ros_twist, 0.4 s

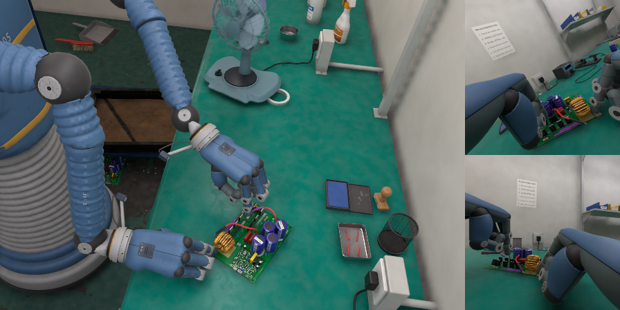R 798 -390 18, 70 32 -64, 71 -43 56, 0, tips 37 71 129, 32 77 198, 11 70 120, -19 64 107. L 888 -261 66, 38 -26 -89, -80 40 -46, 0, tips 37 -70 129, 32 -78 199, 11 -70 120, -19 -65 106. Camera 878 -925 1007, -5 67 -74, 99 12 5

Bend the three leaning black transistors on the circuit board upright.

right_twist: {linear: {x: 0.000, y: 0.000, z: 0.000}, angular: {x: 0.00, y: 0.00, z: 0.00}}
right_gripper: {position: 0.000}
right_thumb: {thumb_x: 0.000, thumb_y: 0.000, thumb_z: 0.000}
right_index: {index_x: 0.000, index_y: 0.000, index_z: 0.000}
right_middle: {middle_x: 0.000, middle_y: 0.000, middle_z: 0.000}
right_ring: {ring_x: 0.000, ring_y: 0.000, ring_z: 0.000}
left_twist: {linear: {x: 0.042, y: 0.089, z: -0.008}, angular: {x: 0.00, y: 0.00, z: 0.00}}
left_gripper: {position: 0.000}
left_thumb: {thumb_x: 0.000, thumb_y: 0.000, thumb_z: 0.000}
left_index: {index_x: 0.000, index_y: 0.000, index_z: 0.000}
left_middle: {middle_x: 0.000, middle_y: 0.000, middle_z: 0.000}
left_ring: {ring_x: 0.000, ring_y: 0.000, ring_z: 0.000}
